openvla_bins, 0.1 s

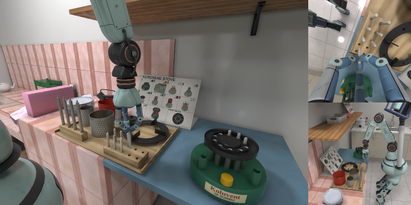R -90 90 517, -1 95 33, 58 -26 77, 4, tips 0 -10 145, 8 4 145, -9 5 145. Base. Camera 406, 1 -95 -32

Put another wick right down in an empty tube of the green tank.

140 120 125 128 123 127 0 128 128 128 128 128 128 128 128 128 128 128 128
